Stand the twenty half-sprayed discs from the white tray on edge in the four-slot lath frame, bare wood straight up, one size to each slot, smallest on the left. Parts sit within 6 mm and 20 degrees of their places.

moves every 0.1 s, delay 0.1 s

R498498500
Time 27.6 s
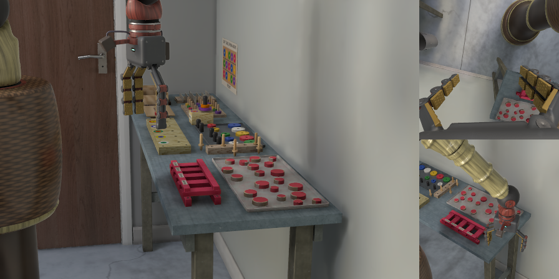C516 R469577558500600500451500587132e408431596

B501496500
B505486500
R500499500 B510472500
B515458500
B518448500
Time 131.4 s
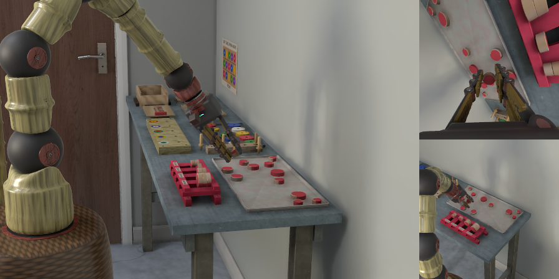C516 R517630684558581509420556520028e423506620

R482492493477469478500
R481492492474468476500
R479492491471469474500
R477491491468470472500
R476492491464472470500
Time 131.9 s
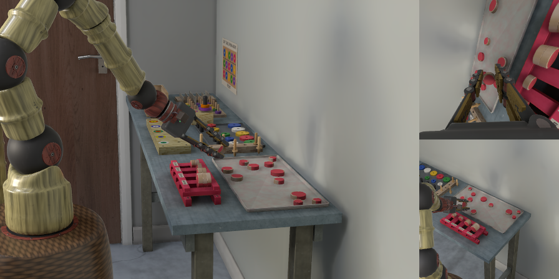C516 R507627681580557516456575451028e411510611

R475493491462475469500
R475494491460480469500
R474495491458484468500
R474497491456488469500
R474499490456493470500
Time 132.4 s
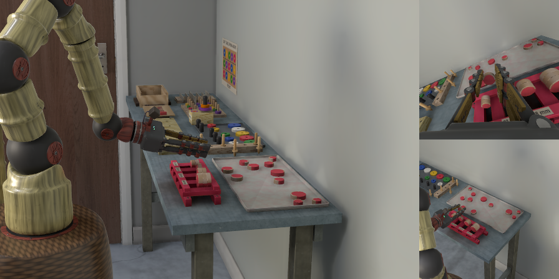C516 R494624677595523523516528405028e408515615

R477505491462497475500
R482511493471500482500
R491514495483501490500
R497513496
R500507497
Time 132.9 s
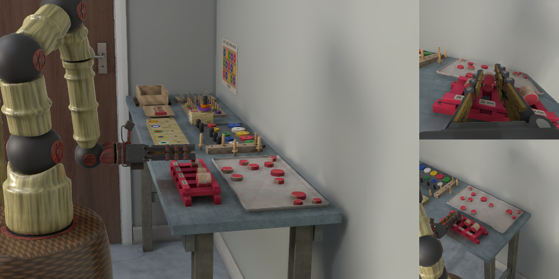C516 R485629674598503521521472406028e410524634

hold
hold
R501503499
R502507499501500499500
R502510499
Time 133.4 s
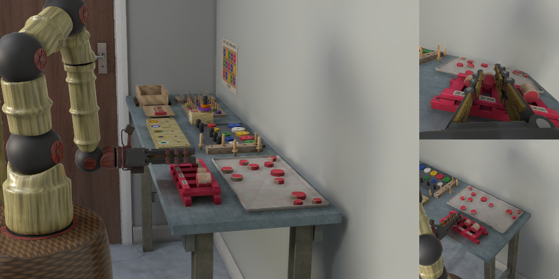C516 R485631673598503521521472406028e411527636

R501510499
R501507499
R501505499
R502502499
R503500499500500500510
